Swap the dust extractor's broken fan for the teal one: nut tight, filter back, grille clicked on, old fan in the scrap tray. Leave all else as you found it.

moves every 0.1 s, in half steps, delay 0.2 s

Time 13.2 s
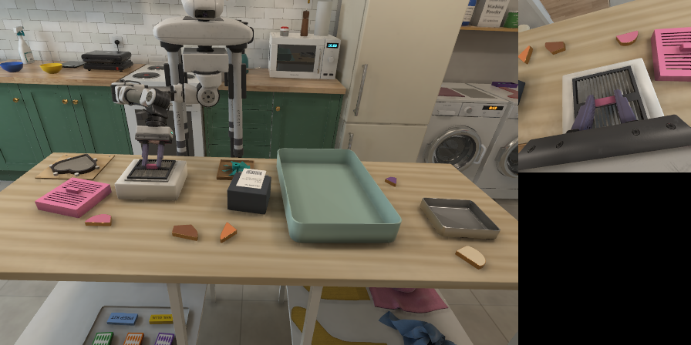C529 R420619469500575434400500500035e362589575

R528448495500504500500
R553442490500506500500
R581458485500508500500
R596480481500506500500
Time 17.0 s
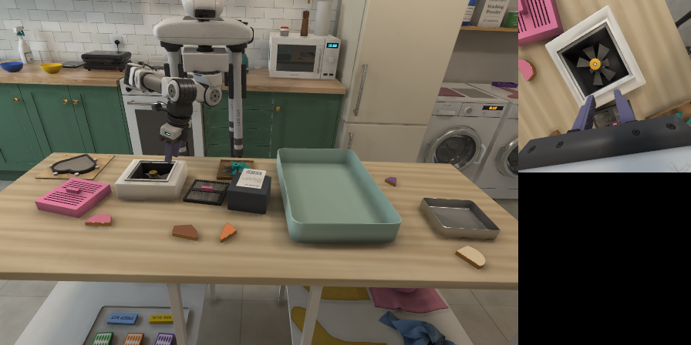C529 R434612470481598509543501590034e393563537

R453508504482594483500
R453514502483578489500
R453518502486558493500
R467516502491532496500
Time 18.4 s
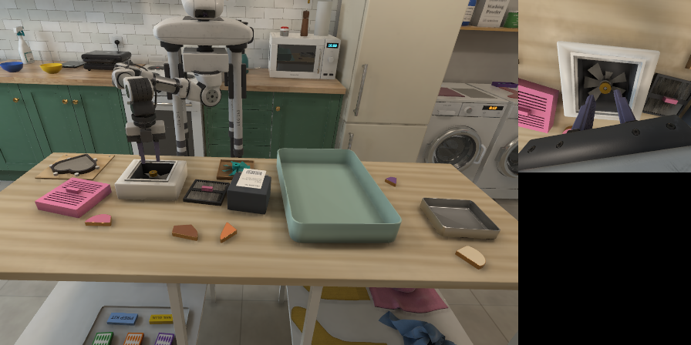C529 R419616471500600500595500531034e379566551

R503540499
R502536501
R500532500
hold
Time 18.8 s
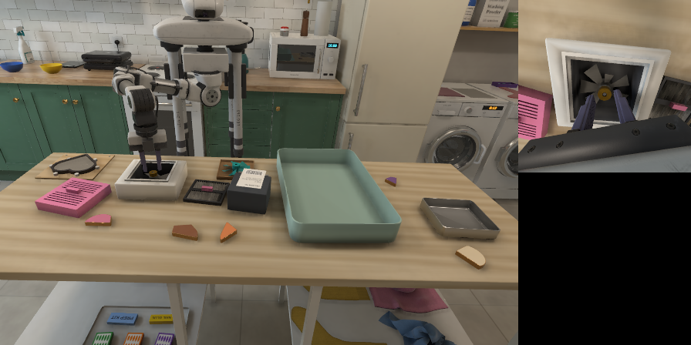C529 R420625471500600500595500531034e378570550

R500506500
hold
R500500500500500500466
hold
hold
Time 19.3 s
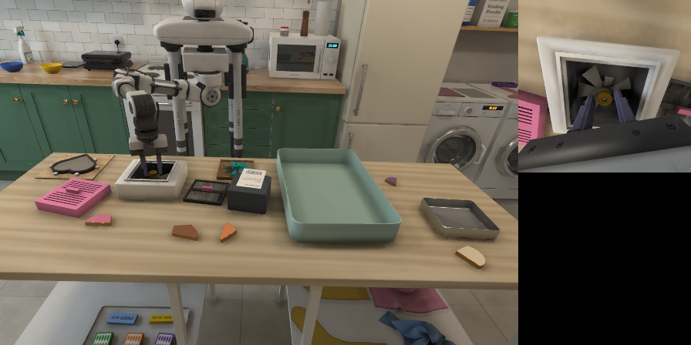C529 R420627471500600500595500531034e377571550

hold
hold
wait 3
R500500500500454500500
R500500500500416500500
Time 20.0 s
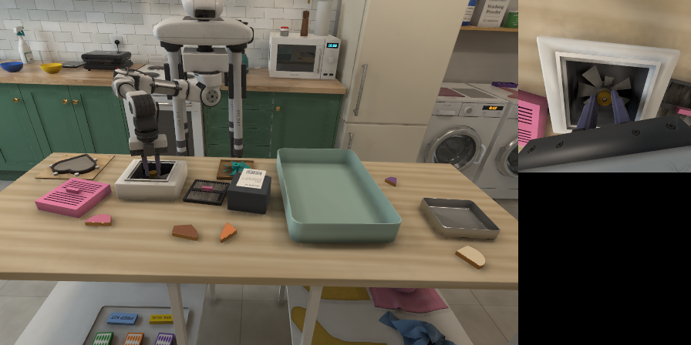C529 R420627471500600500595500531024e377571550

R500500500500432500500
hold
hold
hold
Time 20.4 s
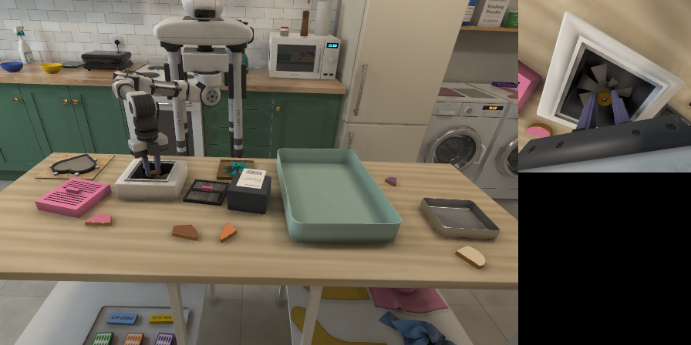C529 R420627471500600499575500566024e377573550

R500500500502456501500
R500500500502412501500
R500500500501392498500
R500500500501392498500
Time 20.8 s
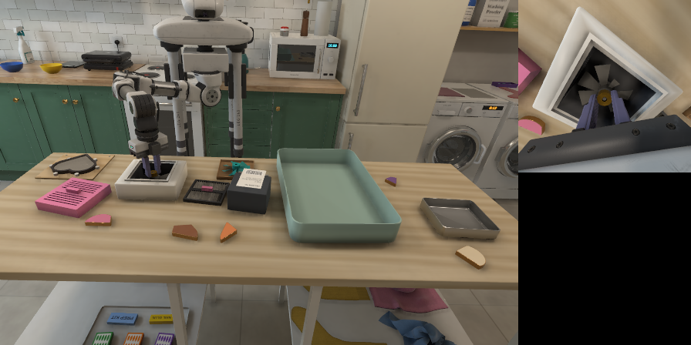C529 R420627471500600500552501586024e377574550

R500500500503392499500
R500500500502392501500
R500500500502392501500
R500500500503392499500
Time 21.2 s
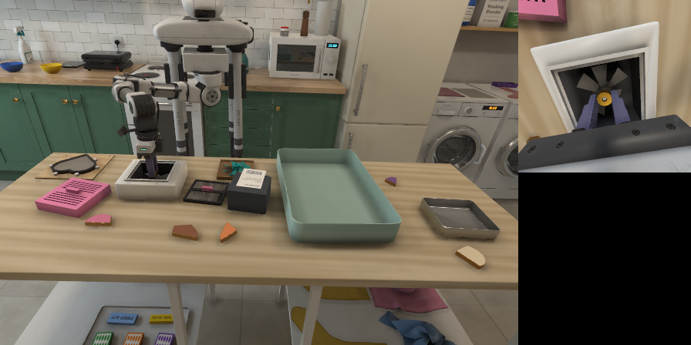C529 R420627471500600499476501597024e376578549

R500500500503390499500
R501500498502390501500
R501500498500392500500
R501500498500392500500
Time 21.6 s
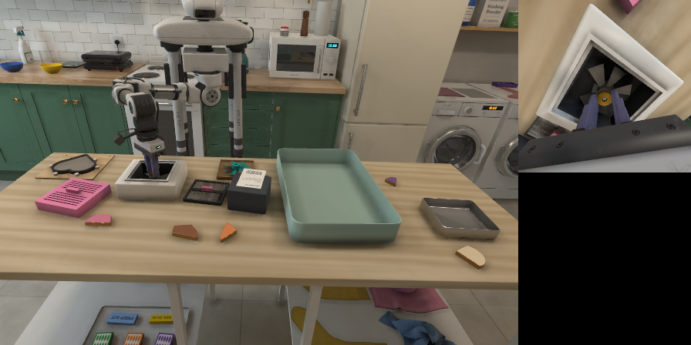C529 R420627471500600500414500552024e376580549

R501500498502390501500
R501500498502398501500
R501500498500434500500
hold
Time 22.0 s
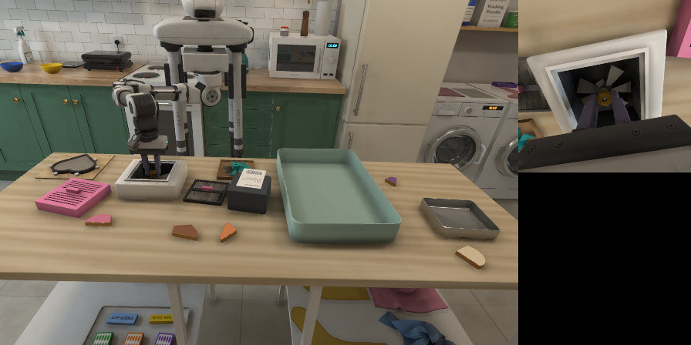C529 R420627471500600500402500478024e376582548

hold
hold
R501500498500500500510
hold
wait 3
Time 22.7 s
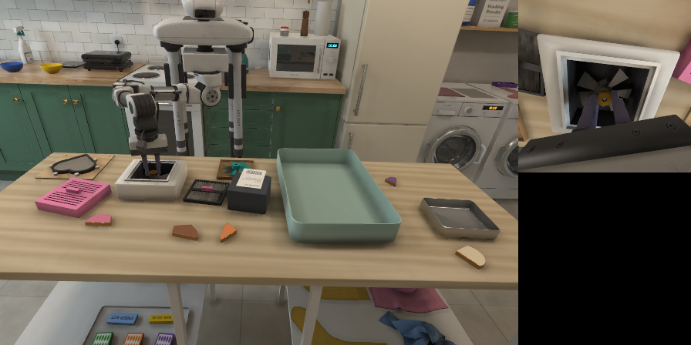C529 R420627471500600500406500467024e376582548

hold
R500500500500526500500
R500500500500570500500
R500500500498602499500
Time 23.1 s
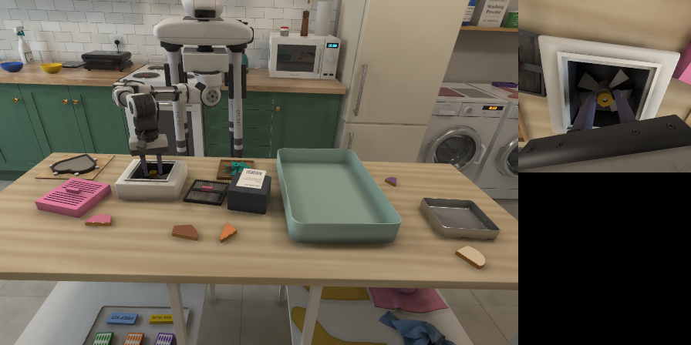C529 R420627471500600500405500468034e376582548

R500500500497612501500
R500500500499612502500e501498498
R500500500500614500500
R500500500498614499500
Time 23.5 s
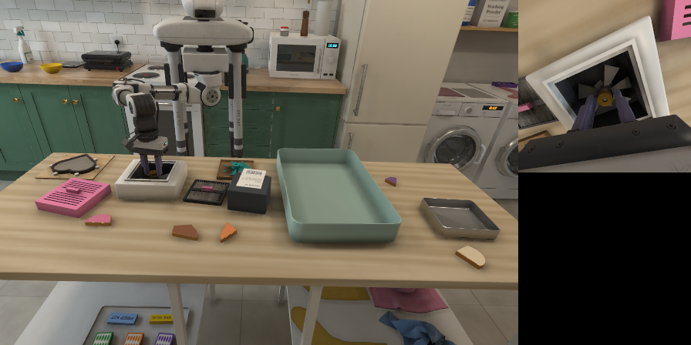C529 R420627471500600499407500538034e376580549

R500500500500614500500
R500500500500614500500
R500500500500614500500
R500500500497614501500
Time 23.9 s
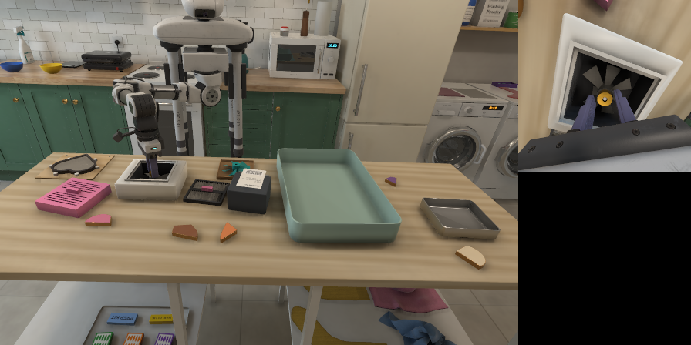C529 R420627471500600500465500594034e376579549

R500500500499614502500
R500500500500614500500
R500500500498614499500
R499500502499614502500
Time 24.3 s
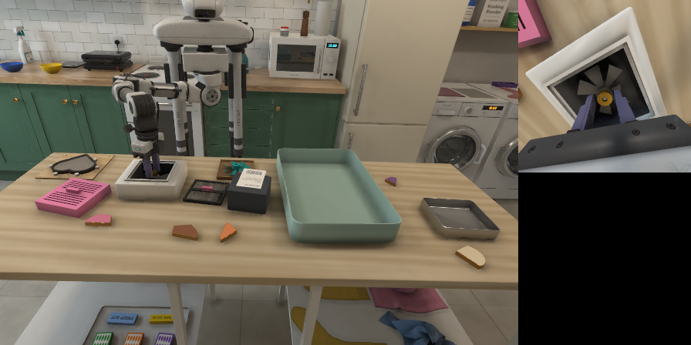C529 R420627471500600500545500589034e377575549

R500500500499614502500
R501500498500614500500
R500500500498614499500
R500498500497614501500
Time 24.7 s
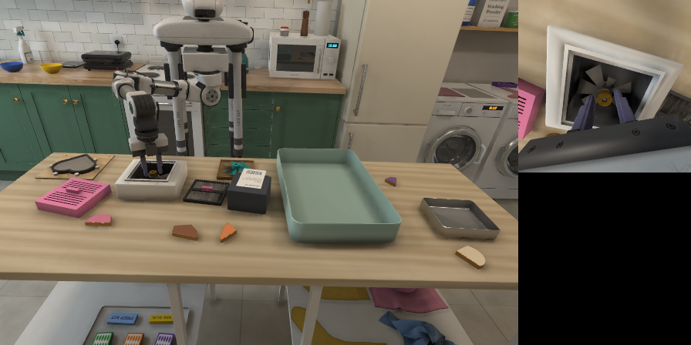C529 R420627471500600500596500528034e377571550

R499498502499612502500
R500500500500612500500
R500500500500614500500
R500500500500614500500e506484502
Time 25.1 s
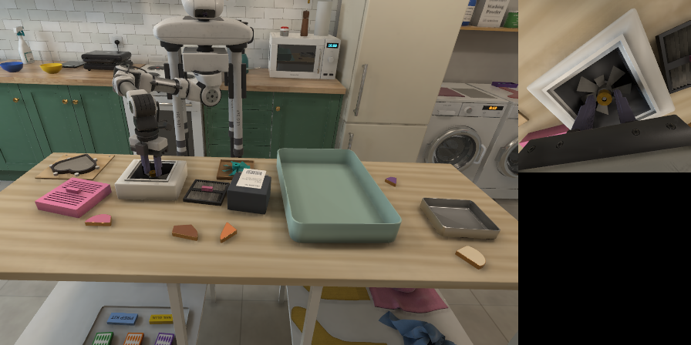C529 R420627471500600500586500449034e378567551

R500500500500614500500e500500500
R498500499499614502500
R498500499499614502500
R502500501497614501500
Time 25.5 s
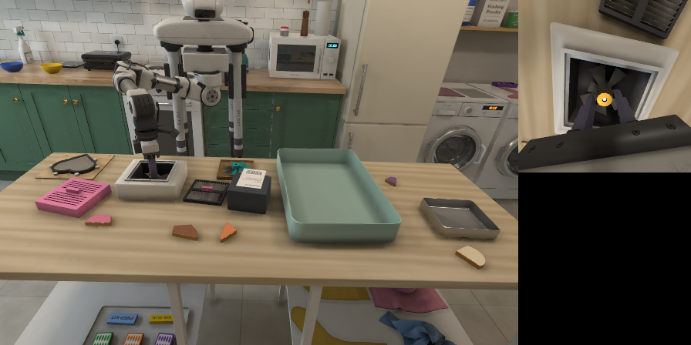C529 R420627471500600500521500402034e379564551

R502500501498614499500
R500500500500590500500
R500498500500546500500e503496499
R500500500
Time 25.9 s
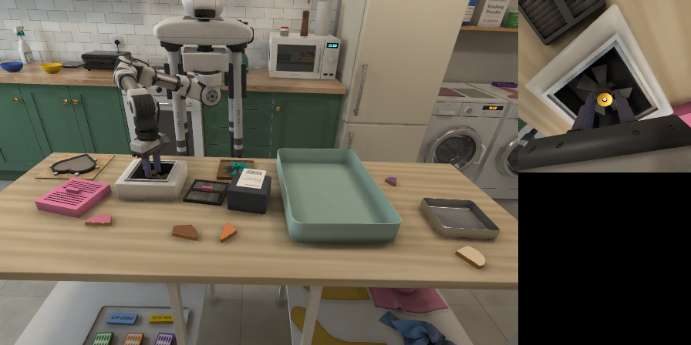C529 R420627471500600500443500418034e381559552

hold
hold
R500500500500500500466
hold
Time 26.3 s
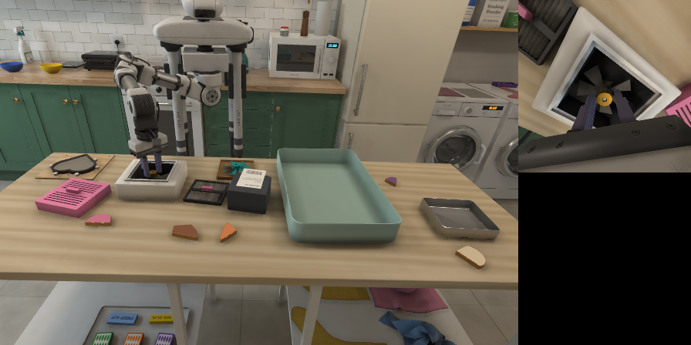C529 R420627471500600500434500425034e381559552

hold
hold
hold
hold
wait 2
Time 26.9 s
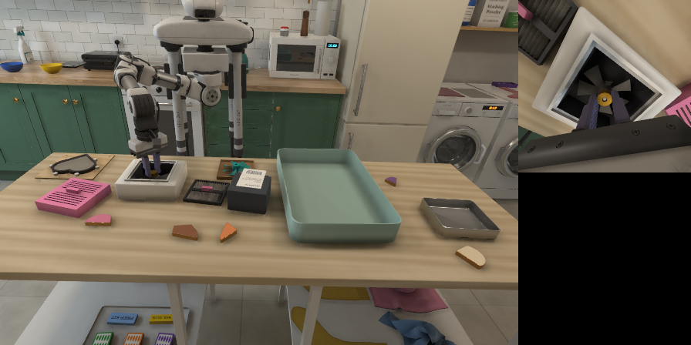C529 R420627471500600500434500425024e381559552

R500500500500474500500
R500500500500432500500
R500500500500400500500
R500500500503388499500
R500500500503386499500
